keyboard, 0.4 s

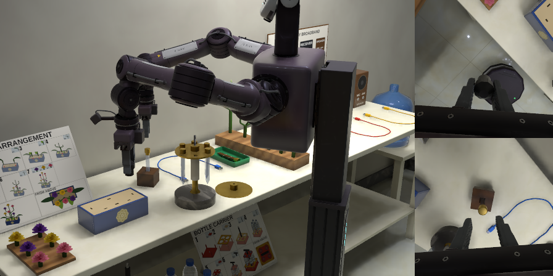R -235 751 2097, 0 100 0, -1 0 100, 40. L -220 638 1490, 0 100 0, 15 0 99, 31. Base. Camera 967, 0 35 94, 100 0 0

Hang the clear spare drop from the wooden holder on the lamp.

R> f13 s2 L> x10
